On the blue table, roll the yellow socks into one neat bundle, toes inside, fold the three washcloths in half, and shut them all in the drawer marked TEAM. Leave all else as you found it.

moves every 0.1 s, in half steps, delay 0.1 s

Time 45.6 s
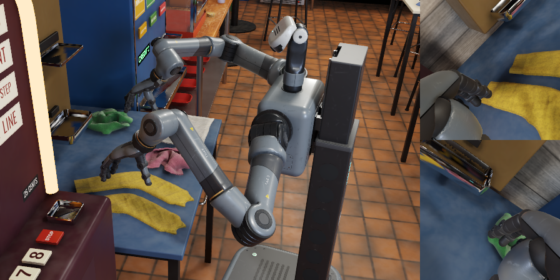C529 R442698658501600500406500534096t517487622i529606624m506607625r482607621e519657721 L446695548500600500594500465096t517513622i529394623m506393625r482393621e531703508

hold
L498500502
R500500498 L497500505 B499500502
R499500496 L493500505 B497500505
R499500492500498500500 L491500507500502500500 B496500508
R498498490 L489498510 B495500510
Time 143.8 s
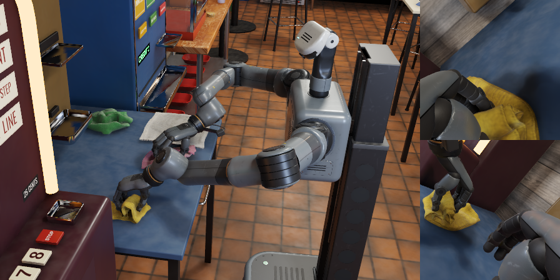C529 R469717609464591478422458453048t517514623i526579625m506579624r484580621e526682719 L445728563489599503597511479020t517476624i525440625m506438625r486438621e541654500

Lt500493500i499506500m500505500r500505500
Lt500493500i499507500m500505500r500505500
Lt500493500i499508499m500505500r500505500
Lt500492499i499508498m500506499r500506500
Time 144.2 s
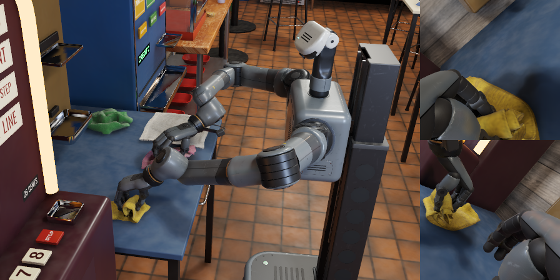C529 R469717609464591478422458453048t517514623i526579625m506579624r484580621e526682719 L445728563489599503597511479011t516471624i524445626m506443625r487443621e541654500

Lt501495499m500506499r501506500
Li500504499m500507499r501506500
Li500503499
Lt501487497i500506498m500503498
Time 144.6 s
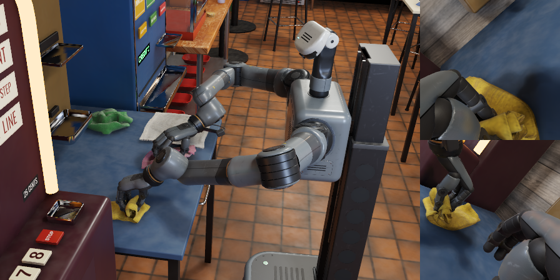C529 R469717609464591478422458453048t517514623i526579625m506579624r484580621e526682719 L445728563489599503597511479008t517472625i524447626m506448626r487451622e541654500

Lt502473492i499513495m500505496
Lt504462485i498520491m500509494
Lt505460482i498522489m500511494
hold
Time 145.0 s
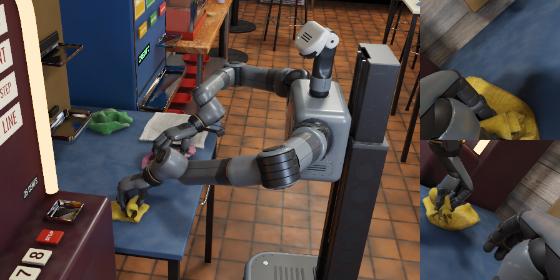C529 R469717609464591478422458453048t517514623i526579625m506579624r484580621e526682719 L445728563489599503597511479005t516469625i524448625m506447625r487452622e541654500

hold
L498500500
Lm500512494
L498500500
L498502500
Lt505462483r500501499
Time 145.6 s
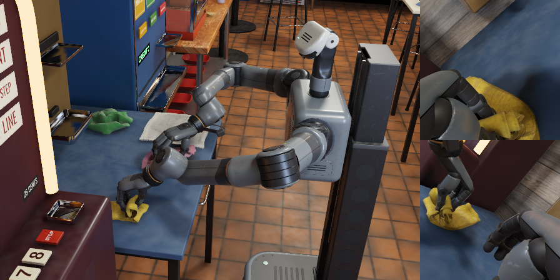C529 R469717609464591478422458453048t517514623i526579625m506579624r484580621e526682719 L445728563489599503597511479005t516468624i524447625m506447625r487451622e541654500

L498500500
L496500501
hold
hold
L498500500
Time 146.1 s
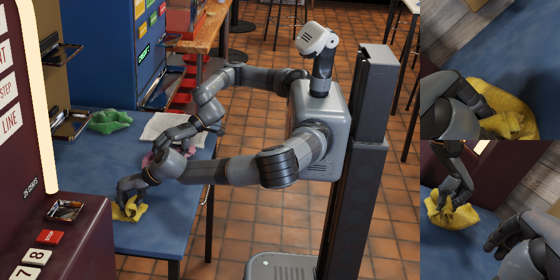C529 R469717609464591478422458453048t517514623i526579625m506579624r484580621e526682719 L444728563489599503597511479005t516468624i524447625m506447625r487451621e540654501

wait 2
L498502500500500502500
hold
L498500500
L496500501
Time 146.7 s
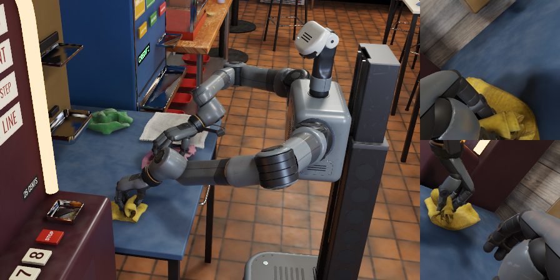C529 R469717609464591478422458453048t517514623i526579625m506579624r484580621e526682719 L444728563488599503597512479005t516468624i524447625m506447625r487451621e540654501

hold
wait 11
L500502502
hold
hold
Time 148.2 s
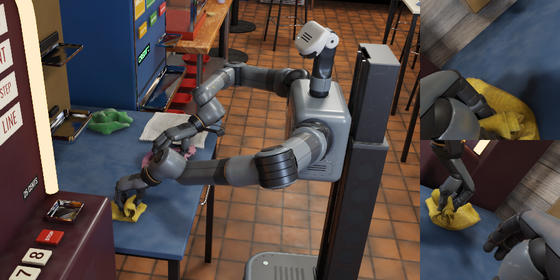C529 R469717609464591478422458453048t517514623i526579625m506579624r484580621e526682719 L444728563488599503597512479005t516468624i524447625m506447625r487451621e540655501

hold
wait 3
L498494500500500498500
L500484500499500494500
L502474500498500488500
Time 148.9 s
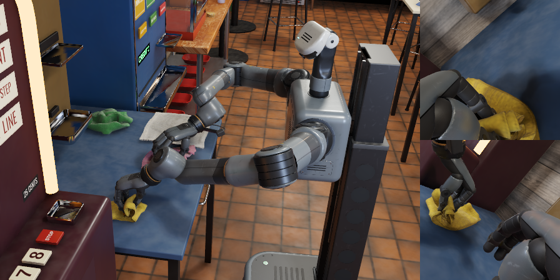C529 R469717609464591478422458453048t517514623i526579625m506579624r484580621e526682719 L444728563490599503597511479005t516468624i524448625m506447625r487451621e539654501

L504468501497500484500
L507466503497500482500
L509466503495500481500
L511472502495500479500
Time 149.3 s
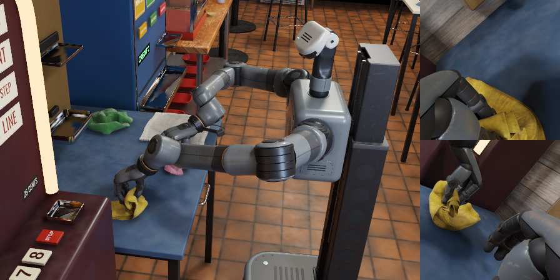C529 R469717609464591478422458453048t517514623i526579625m506579624r484580621e526682719 L446720564503600500598497479005t516468624i524448625m506447625r487451621e538650503

L512480502496498476500
L514484502496498474500e484480517
L518486501494500475500
L523488502494500475500i498523490
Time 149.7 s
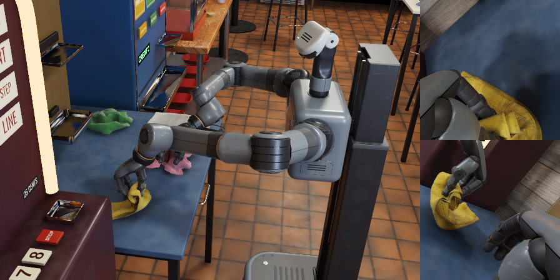C529 R469717609464591478422458453048t517514623i526579625m506579624r484580621e526682719 L450717564521598496595478480004t516469624i524448625m506447625r487451621e535646506

L525490502496498474500
L525492502496498472500m500512494
L527494502494500473500t506459482i498522489m500513494
L525496504494500475500
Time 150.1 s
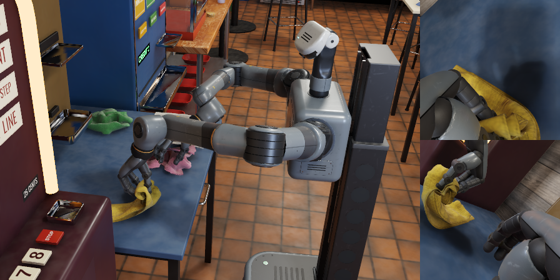C529 R469717609464591478422458453048t517514623i526579625m506579624r484580621e526682719 L455715564538592493590461481004t516470625i524450625m506448625r487452621e533645509

L523498502496500474500m500512494
L522502500496498474500
L522506500496498472500
L523508502496500472500
